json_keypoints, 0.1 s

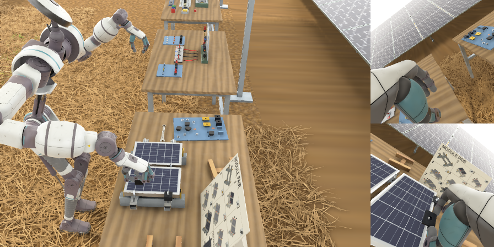R 597 -636 160, 1 0 -100, 100 -7 1, 16, tips 24 32 133, 26 83 135, 8 55 79. L 444 524 291, 1 0 -100, -100 0 -1, 40, tips 21 -28 153, 33 -89 155, 9 -88 155. Base. Camera 807 -1739 1232, -1 83 -56, 100 3 2
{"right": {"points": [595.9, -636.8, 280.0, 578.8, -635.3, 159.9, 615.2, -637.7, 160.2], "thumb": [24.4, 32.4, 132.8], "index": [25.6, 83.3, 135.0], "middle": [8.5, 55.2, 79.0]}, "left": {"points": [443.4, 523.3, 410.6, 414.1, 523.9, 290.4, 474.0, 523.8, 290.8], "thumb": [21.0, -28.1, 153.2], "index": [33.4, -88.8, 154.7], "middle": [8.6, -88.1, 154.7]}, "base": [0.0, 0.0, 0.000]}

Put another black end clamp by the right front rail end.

{"right": {"points": [579.8, -666.3, 265.9, 569.7, -665.5, 145.9, 590.8, -667.0, 145.9], "thumb": [24.5, 38.1, 130.5], "index": [26.7, 75.0, 132.1], "middle": [8.5, 55.3, 79.0]}, "left": {"points": [444.1, 523.0, 410.3, 414.8, 523.7, 290.1, 474.5, 523.6, 290.4], "thumb": [21.1, -28.2, 153.2], "index": [33.4, -89.0, 154.8]}, "base": [0.0, -0.2, 0.000]}
